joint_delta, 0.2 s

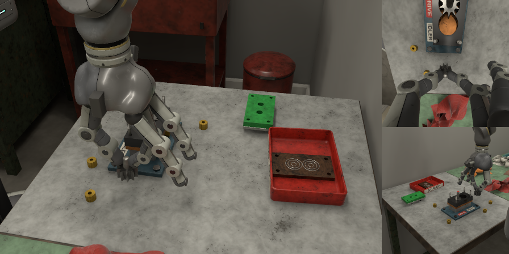R joints 19 30 9 119 -18 37 -20, 515 -96 80, 0 0 -100, 100 10 0, 6, tips 0 -16 176, 30 99 174, 0 14 178, -30 98 175. Torso joints 771. Base. Camera 780 -533 512, -26 75 -60, 95 31 -3

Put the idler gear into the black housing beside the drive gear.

R484450508491490586487494t500511495i500498501m500484493r500497501 B500500500
